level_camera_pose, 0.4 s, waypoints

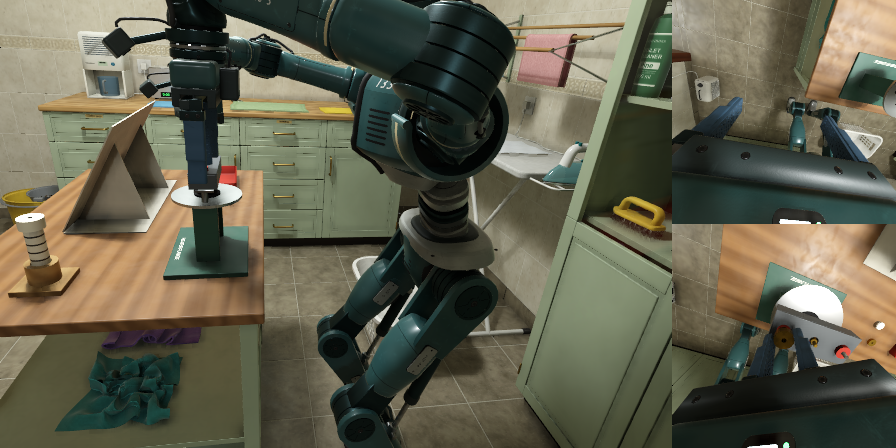R -256 228 820, 1 100 0, -69 0 72, 27. L -160 149 523, -1 100 0, -15 0 99, 110. Base. Camera 469, 2 40 92, 100 -6 0
R436557455501600500431500572027 L460537381499600500485500599110 B500500500

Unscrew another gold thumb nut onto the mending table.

R436555455501600501412500547000 L460537381500600500485500599110
